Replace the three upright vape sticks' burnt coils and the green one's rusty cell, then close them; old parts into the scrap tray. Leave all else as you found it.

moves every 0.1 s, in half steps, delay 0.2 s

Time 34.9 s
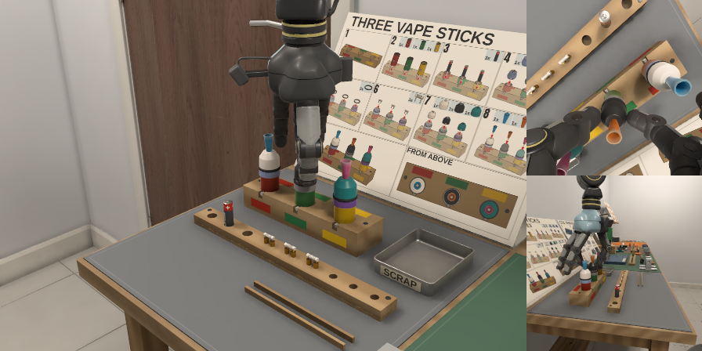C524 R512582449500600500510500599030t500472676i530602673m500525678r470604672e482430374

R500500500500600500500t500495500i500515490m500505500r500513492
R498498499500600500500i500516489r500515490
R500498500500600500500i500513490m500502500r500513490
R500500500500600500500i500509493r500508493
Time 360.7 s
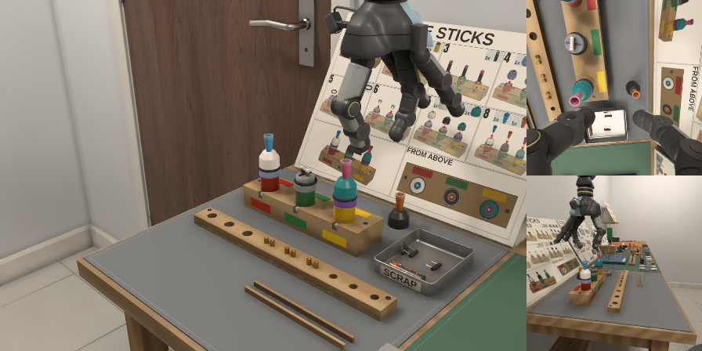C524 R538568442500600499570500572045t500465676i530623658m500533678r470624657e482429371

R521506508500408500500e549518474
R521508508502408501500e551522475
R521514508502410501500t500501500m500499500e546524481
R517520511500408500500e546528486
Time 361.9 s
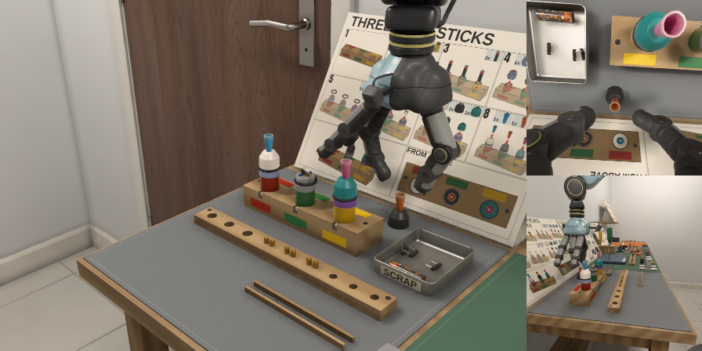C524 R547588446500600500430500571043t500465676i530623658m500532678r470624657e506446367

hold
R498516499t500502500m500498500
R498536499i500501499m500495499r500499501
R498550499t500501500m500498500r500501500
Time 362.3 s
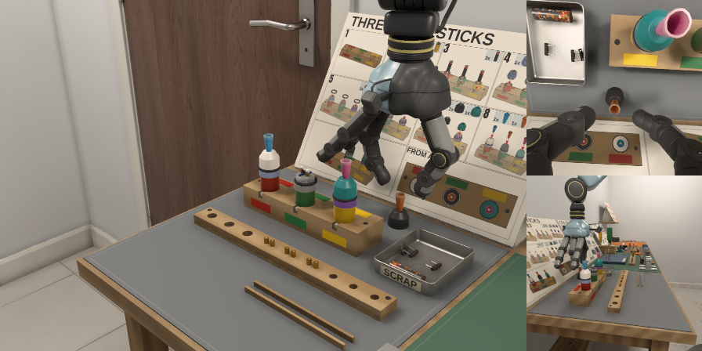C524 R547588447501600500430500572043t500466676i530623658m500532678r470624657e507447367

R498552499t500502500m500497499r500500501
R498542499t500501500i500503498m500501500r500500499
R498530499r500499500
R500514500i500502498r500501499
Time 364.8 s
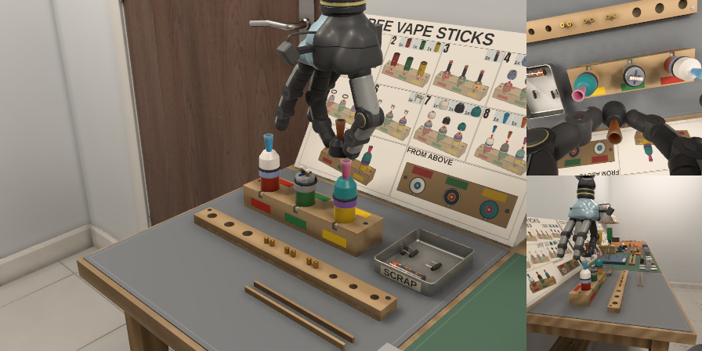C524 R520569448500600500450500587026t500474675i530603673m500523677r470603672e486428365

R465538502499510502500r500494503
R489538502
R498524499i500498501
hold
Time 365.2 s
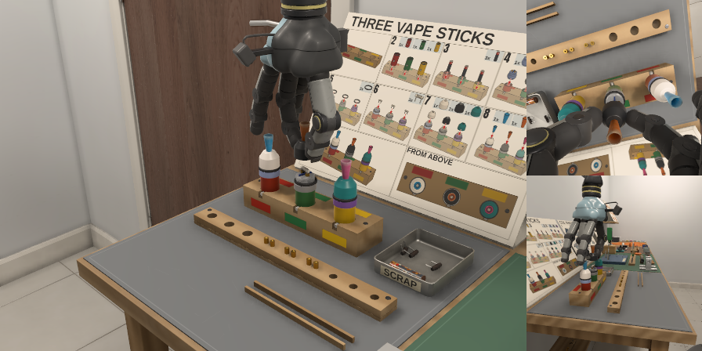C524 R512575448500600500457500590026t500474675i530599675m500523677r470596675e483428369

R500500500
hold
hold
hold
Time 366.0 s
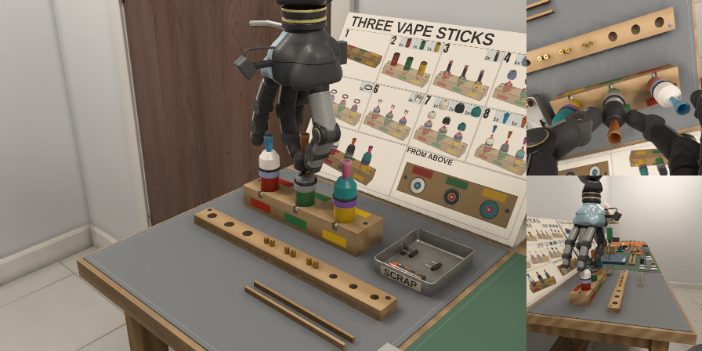C524 R512579449500600500457500590026t500474675i530597676m500523677r470595676e485430370

R498508499501508498500
R500504500501520498500
R501500498500540500500
R501502498500564500500
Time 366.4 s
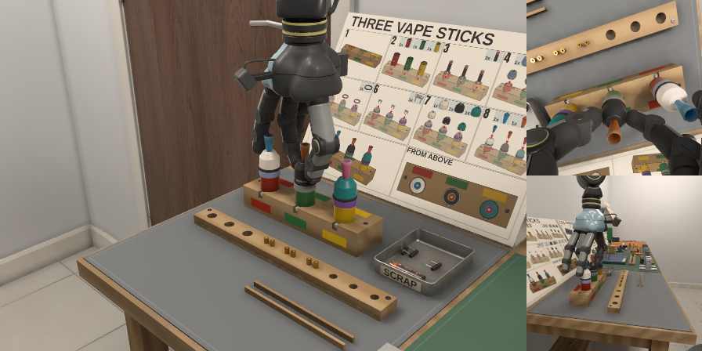C524 R512581449500600500464500593026t500474675i530598675m500523677r470595676e484431372

R500502500500582500500
R498500499500592500500
R501500498500596500500
R499500497500598500500
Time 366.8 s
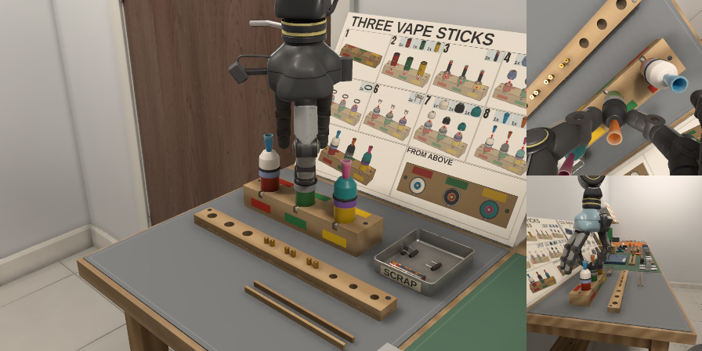C524 R512581449500600500521500598026t500475675i530597676m500523677r470595676e478429376

R499500497500600500500
R498502499500600500500
R498502499500600500500
R498500499500600500500
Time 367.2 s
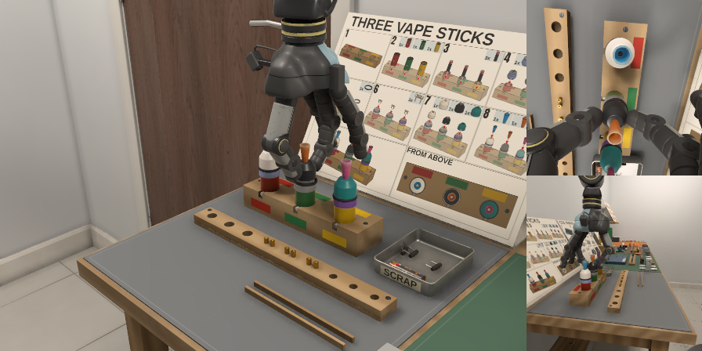C524 R512582449500600500583500556026t500475675i530597676m500524677r470595676e469428382

R499500497500586500500
R498500499500564500500t500506498m500489497
R498500499500534500500t500503499m500495499
R499500497500506500500t500499500m500500499
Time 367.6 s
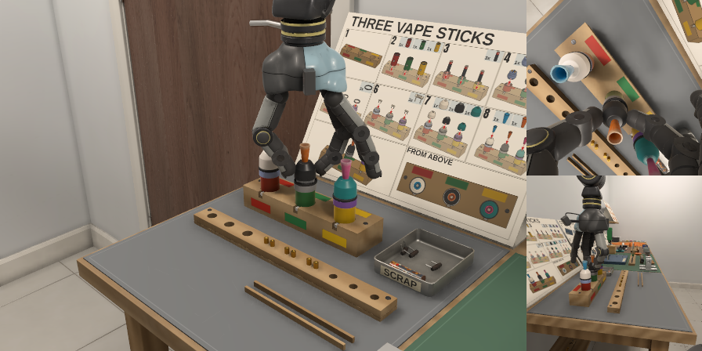C524 R512581449500600501600500495026t500475675i530597676m500524678r470595676e462429387

R499502497500476500500m500501500
R500502500500454500500t500499500
R500500500498430499500t500499500
R500500500498410499500t500497500m500501500
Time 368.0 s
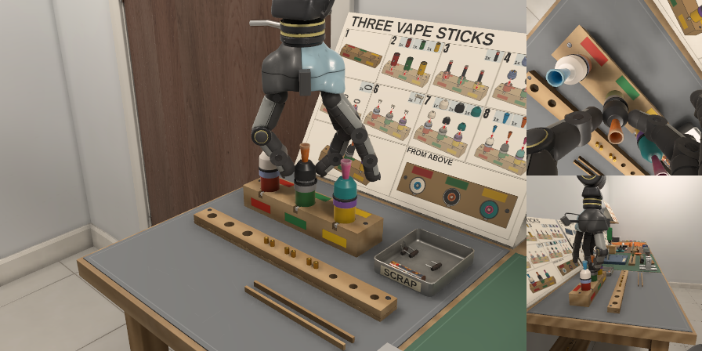C524 R511582449500600501600500508030t500474675i530597676m500526678r470595676e463429386

R500500500500400500500t500494500i500507497m500505499r500507497
R502500501499398502500i500516491m500506500r500516491
R502498501499398502500t500495500i500515491m500504500r500517491
R500500500500398500500i500510493r500516490
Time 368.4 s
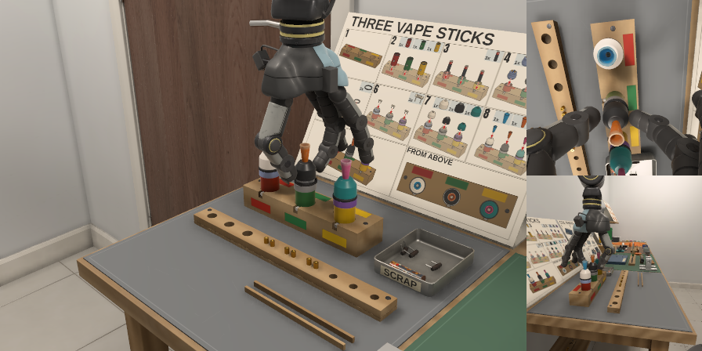C524 R512582449500600500569500572038t500469675i530605672m500530677r470602673e471429381

R500500500500400500500i500512490r500514490
R500500500500402500500i500512490r500512490
R502500501500414500500t500503500m500497500r500508493e543508472
R500500500500428500500t500507500m500493500
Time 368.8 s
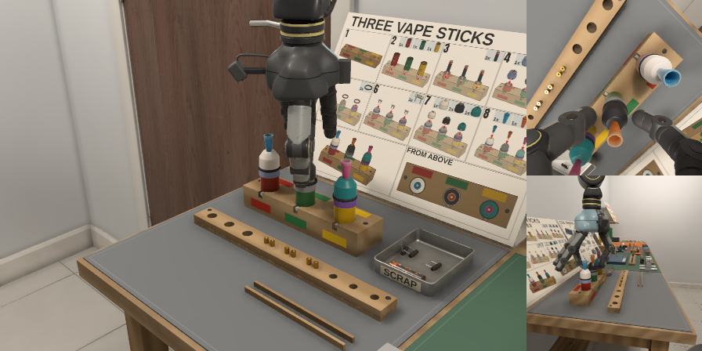C524 R512582449500600500499500600042t500467675i530620661m500532678r470621660e480430375

R500500500500450500500t500509500m500490500
R498500499499470502500t500502500i500499500m500496499r500499501
R500500500500492500500t500504499i500495504m500493498r500494505
R502500501502510501500t500507498i500493506m500489496r500493506
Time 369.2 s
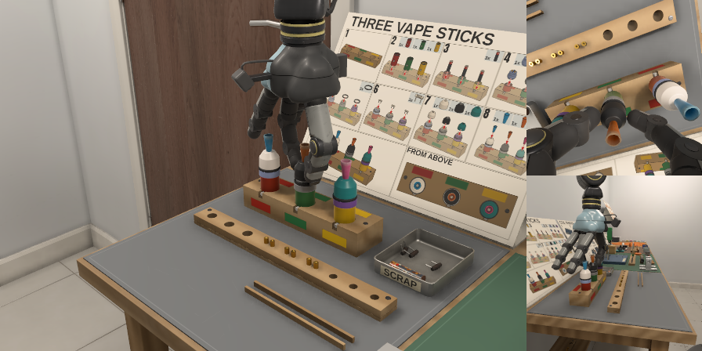C524 R512582449500600500459500591029t500472675i530624658m500525678r470625657e486431371

R500498500502534501500i500492506r500492506
R500498500500558500500t500508498i500492506m500489497r500492506
R500500500500578500500i500492506r500492506
R500500500500590500500i500492505r500492505
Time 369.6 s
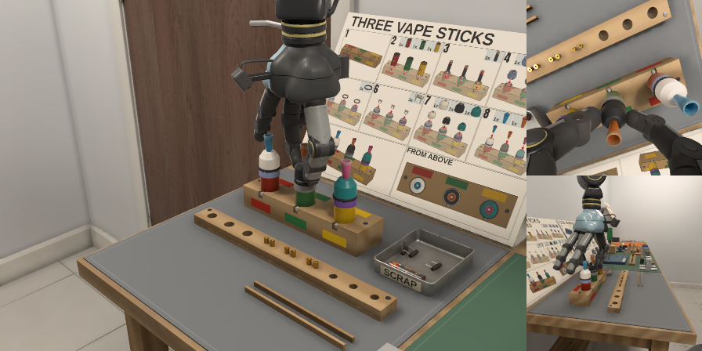C524 R512582449500600500482500598027t500473675i530615665m500523677r470616664e483430373

R501498498500598500500t500508498i500492505r500492505
R498500499500600500500i500492505r500492505
R498500499500602500500i500492505r500492505
R501500498500602500500i500492504r500492505
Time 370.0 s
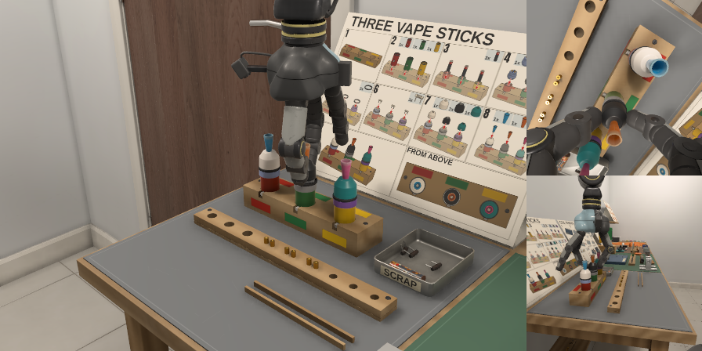C524 R512582449500600500552500586026t500474675i530606671m500523677r470606670e475429379

R501500498500602500500t500507498i500494503m500488496r500492504
R500500500500602500500i500495502r500495502
R498500499500588500500
R499500497500568500500i500497501r500498501
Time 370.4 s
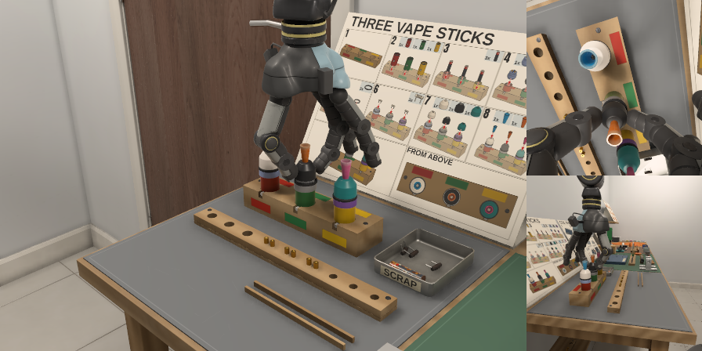C524 R512582449500600500597500524026t500474675i530597675m500524677r470597676e466429385

R499500497500542500500
R498500499500518500500
hold
hold
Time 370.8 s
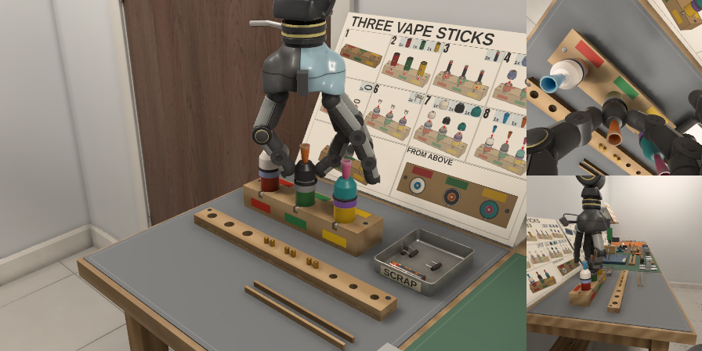C524 R512582449500600500599500488026t500474675i530595676m500524677r470595676e462429387

R498500499500494500500t500505499m500492498
R498500499500486500500t500501500m500498500
R501500498500470500500t500499500m500501500
R501500498500450500500
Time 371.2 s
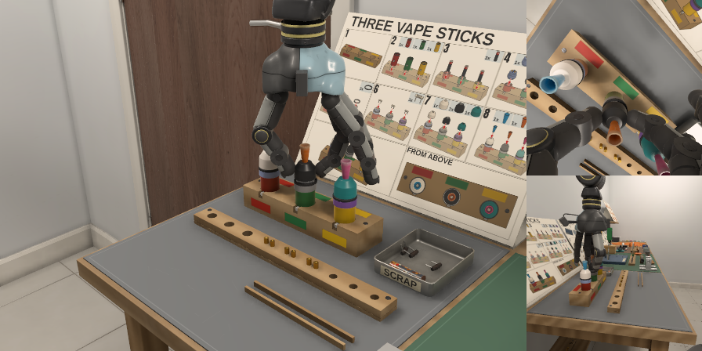C524 R512582449500600500600500493027t500474675i530595676m500524678r470595677e462429387

R500500500499426502500t500499500
R500500500500408500500t500499500m500500499
R500500500500400500500t500496500m500503500
R500498500500398500500t500494500i500511494m500506500r500511494
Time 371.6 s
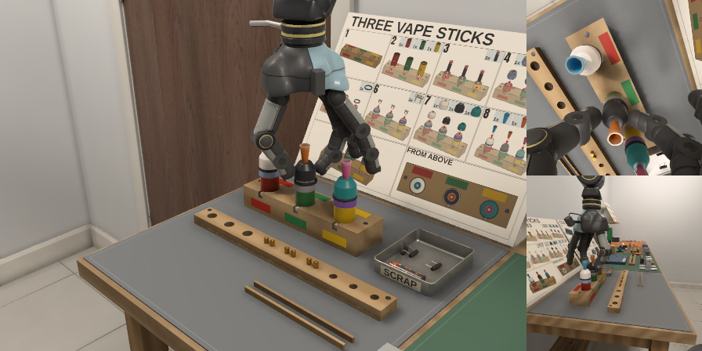C524 R512582449500600500590500544030t500473675i530595676m500526678r470595677e468429383

R500500500500398500500i500520489r500517491
R500500500500398500500i500520488r500520488
R500500500500400500500i500514490r500516489
R500500500500404500500t500501500i500513490m500499500r500515488
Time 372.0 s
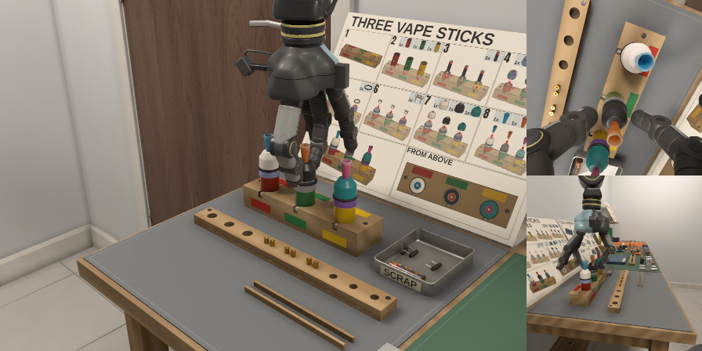C524 R511582449500600500532500595041t500467676i530612667m500531678r470610668e477429377

R500500500500416500500t500504500m500496500r500510492
R500500500500432500500m500492500
R500500500500454500500t500504500m500496500
R500500500500474500500t500504500m500496500
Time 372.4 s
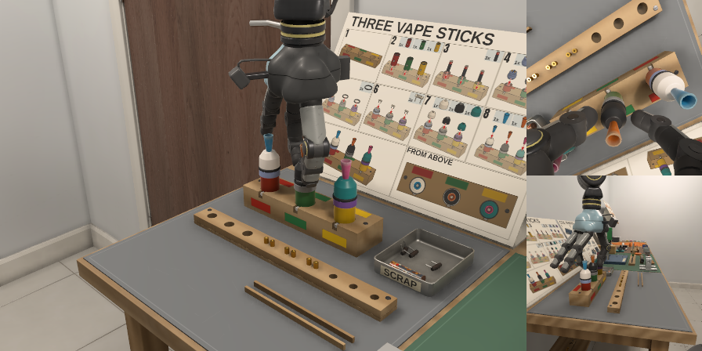C524 R512582449500600500469500595035t500470676i530624657m500528678r470625657e484431372

R501500498500496500500t500504500m500496500
R500500500500514500500t500501500
R500498500500538500500t500501499i500499501m500497499r500499501
R500500500500562500500t500505498i500494505m500492497r500496503
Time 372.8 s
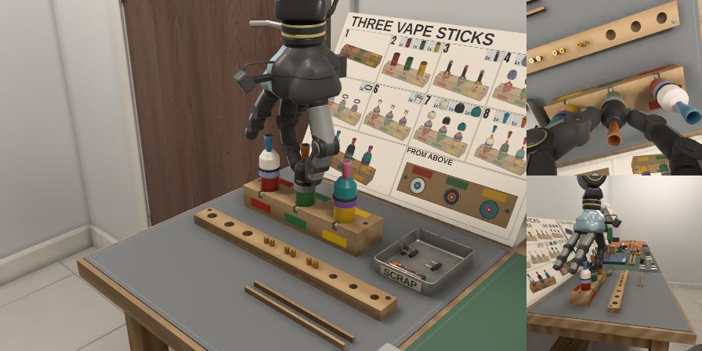C524 R512582449500600500462500593029t500472676i530624657m500524678r470625657e485431372

R500500500499582502500t500508498i500493506m500489496r500492507
R500500500499594502500i500492506r500493506
R501500498500598500500t500508498i500492506m500489496r500492506
R501500498501600498500i500492506m500488496r500492506
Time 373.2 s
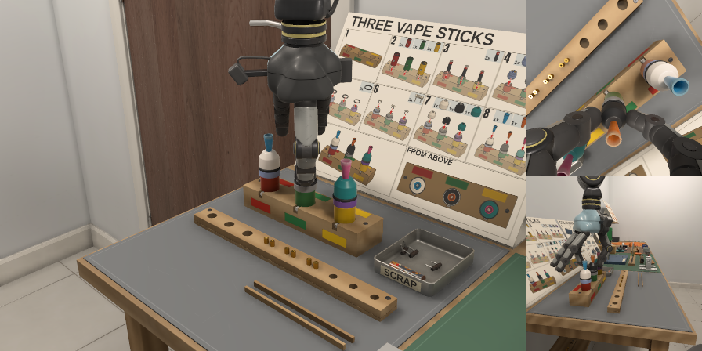C524 R512582449499600500520500598026t500474675i530618663m500523677r470619662e479430376

R500500500500602500500i500492505r500492506
R500500500500602500500i500492505r500492505
R501500498500600500500i500492505r500494504
R501500498500600500500i500492505r500497502
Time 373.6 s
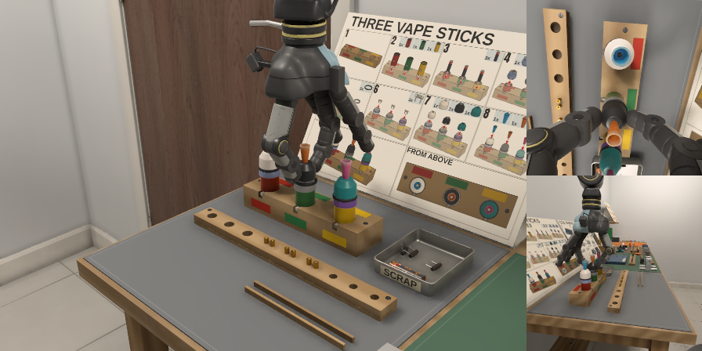C524 R512582449500600500583500556026t500474675i530608669m500523677r470609669e470429382

R501500498500586500500i500492505r500496502
R500500500500564500500t500506498i500495503m500490497r500498501
R500500500500534500500t500503499i500501499m500496499r500499500
R501500498500504500500t500499500i500505497m500501500r500503498
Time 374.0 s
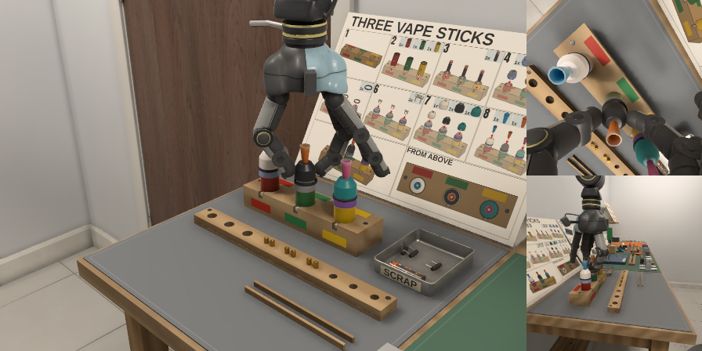C524 R512582449500600501600500495026t500474675i530599675m500523677r470603673e463429387

R498500499498476499500
R498500499498454499500t500499500r500502499
R500500500500430500500t500499500m500501500
R500498500502410501500t500497500m500502500
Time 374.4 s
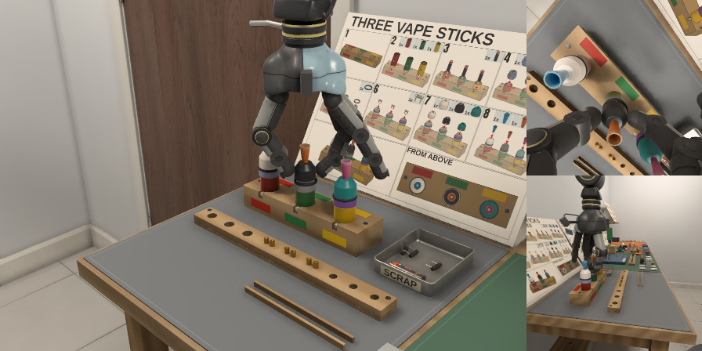C524 R512582449500600500600500508030t500473675i530603672m500526678r470606671e464429386

R501498498500400500500t500494500i500505497m500505500r500504498
R500500500500398500500i500513492r500511492
R498500499500398500500i500515489r500511492
R501500498500398500500i500513490m500502500r500509493
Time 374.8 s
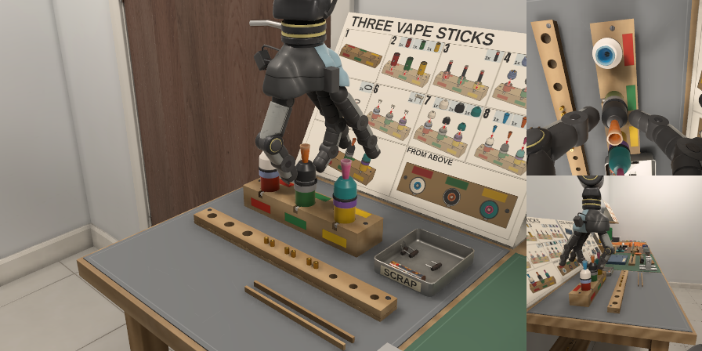C524 R512582449500600500569500573038t500468675i530609669m500529678r470611668e472429381

R500500500500400500500i500505496r500508493
R500500500500404500500i500508493r500507494
R500500500500414500500t500503500m500496500
R500500500500428500500t500507500m500492500
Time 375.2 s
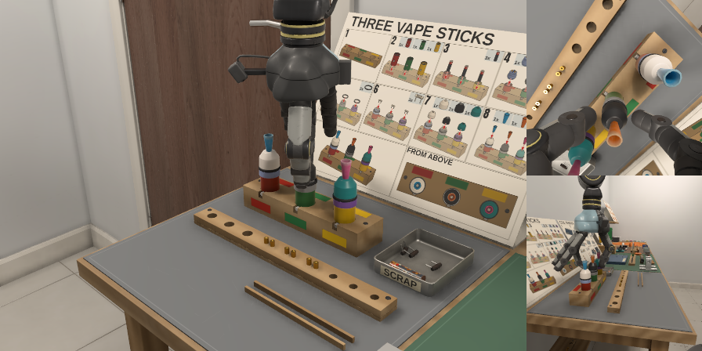C524 R512582449500600500499500600042t500467675i530620662m500531678r470622659e480430375

R500500500500450500500m500495500
R500500500500470500500t500502500i500503497m500496499r500499501
R500500500500492500500m500499500r500499500
R500500500500510500500m500496501
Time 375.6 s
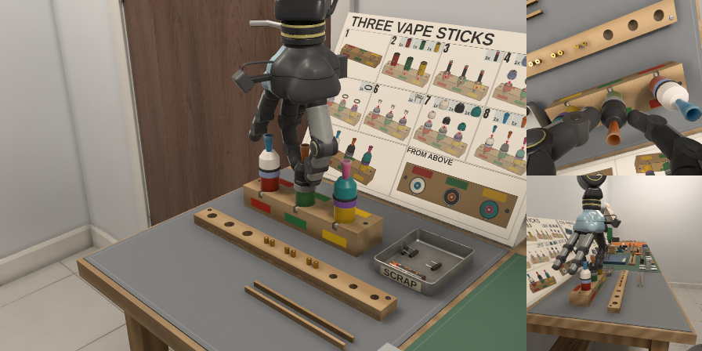C524 R512582449500600500459500591030t500472675i530621660m500525678r470625657e485431372

R500500500499534502500t500502500m500497500
R501500498499558502500t500506499i500501499m500492498r500499500
R500500500500578500500t500509498i500496503m500488495r500497502
R500500500500590500500i500493505r500495504
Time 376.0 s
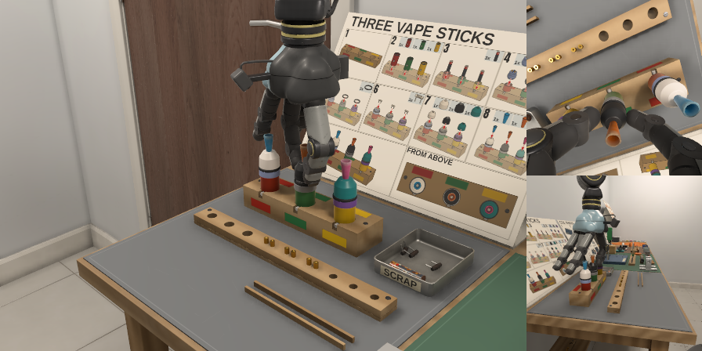C524 R512582449500600500481500598028t500472675i530620661m500524678r470618662e482431374

R500500500500598500500t500508498i500493505m500487496r500495503e467494519
R501500498500600500500t500508498i500496503r500497502
R501498498500602500500r500498501
R501498498500602500500i500501499
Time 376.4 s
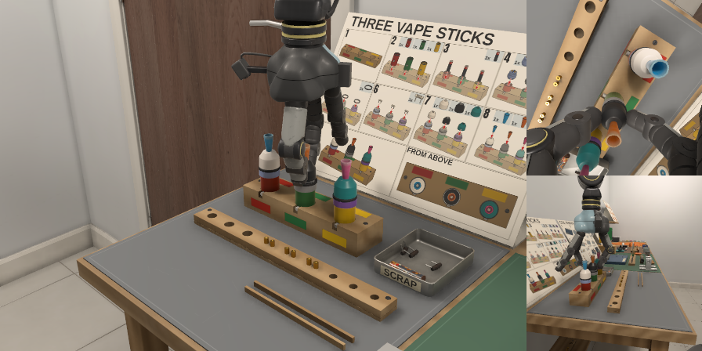C524 R512582449500600500552500586026t500474675i530607671m500523678r470607671e475429379

R501500498500602500500
R501500498500602500500
R500500500500588500500
R501500498500568500500
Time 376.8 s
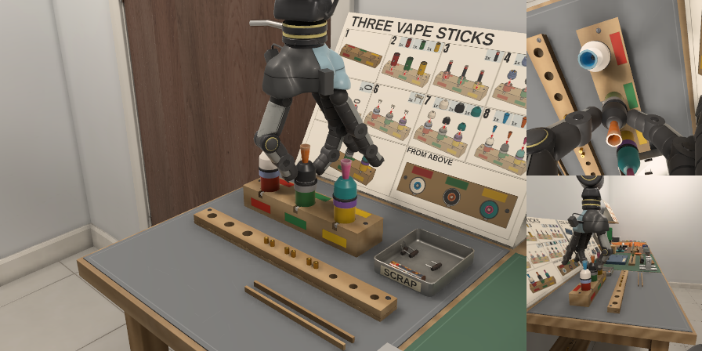C524 R512582449499600500597500524026t500474675i530604673m500523678r470603673e466429384

R499500497498542499500
R498500499498518499500
hold
hold
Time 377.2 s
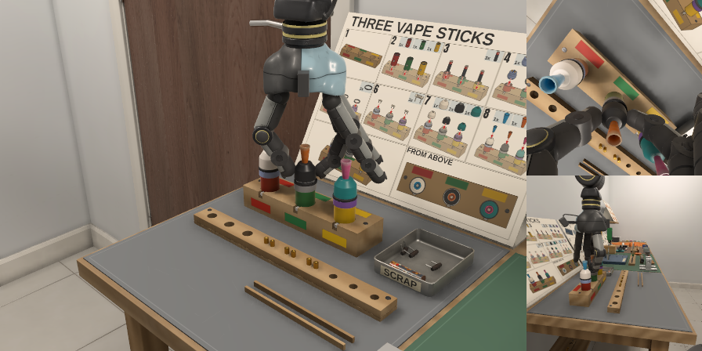C524 R512582449500600500599500488026t500474675i530603673m500523678r470603673e462430388

R499500497500494500500t500505498i500503498m500491497r500503498
R499500497500486500500t500502499i500501499m500497499r500501499
R498500499500470500500t500499500i500501500m500501500r500501500
R498500499500450500500
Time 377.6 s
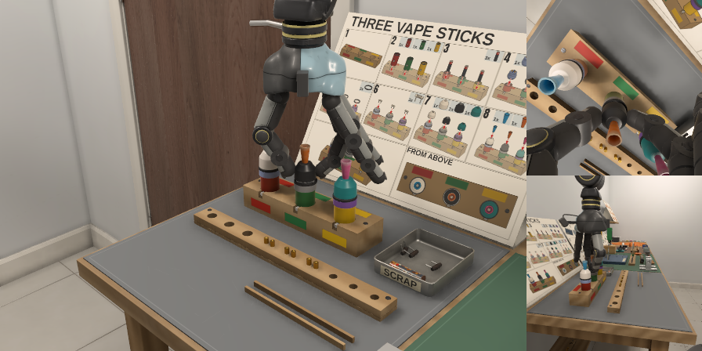C524 R512582449500600500600500492027t500474675i530602674m500524678r470602674e463429387

R500500500500424500500t500499500
R500500500500406500500t500498500m500501500
R500498500500398500500t500496500i500502499m500503500r500502499
R498498499500398500500t500493500i500510494m500507499r500510494
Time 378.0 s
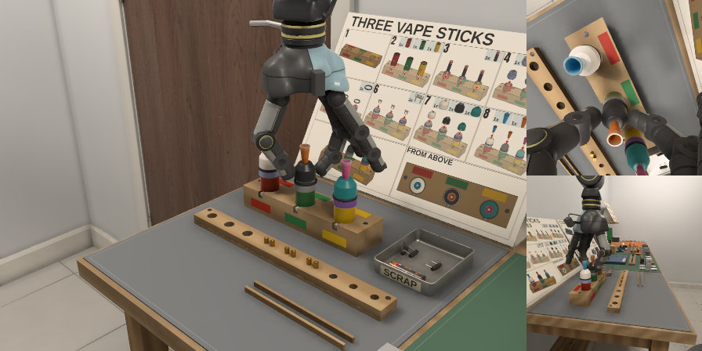C524 R512582449500600500590500544030t500472675i530603673m500526678r470603673e468429383

R499500497500398500500t500495500i500512492r500512492
R500500500500398500500i500512491m500503500r500512491
R502500501500400500500i500507495r500506495
R500500500499404502500t500501500i500510491r500510491
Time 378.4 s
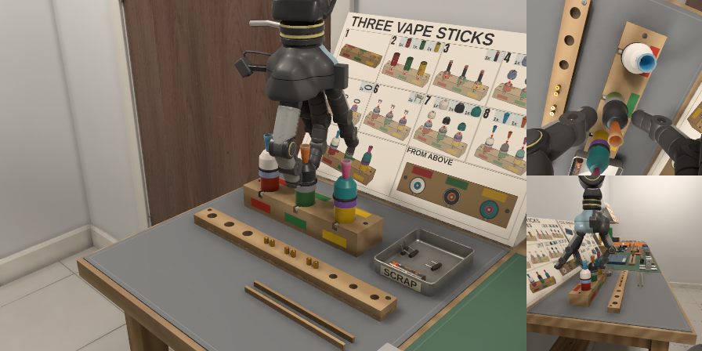C524 R511582449501600500532500595042t500467676i530615666m500532677r470614666e476429377

R500500500499416502500t500504500m500496500
R500500500500432500500t500508500m500493500r500507494
R500500500500454500500t500504500m500495500
R500500500500474500500t500504500m500495500
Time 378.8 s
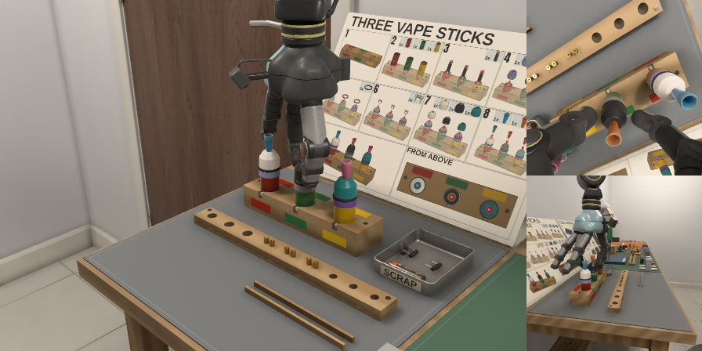C524 R512582449500600500469500595036t500470676i530619662m500529678r470624658e484431373

R501500498500496500500t500499500m500495500
R500500500502514501500t500502500i500505496m500497500r500499501
R500500500500540500500t500504499i500503498m500494498r500495504
R500500500500564500500t500508498i500498502m500490496r500493506
